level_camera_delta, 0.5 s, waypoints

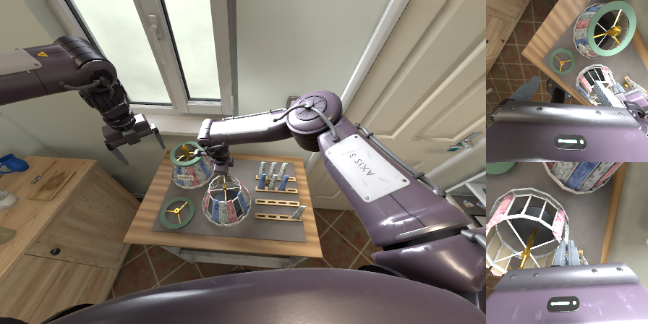R -77 600 429, 5 97 22, 7 -22 97, 4. L -330 407 365, 0 100 0, 81 0 58, 110. Base. Camera 806, 0 78 62, 100 0 0

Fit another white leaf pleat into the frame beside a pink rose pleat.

R506507491507499503496 L501500500500500500500
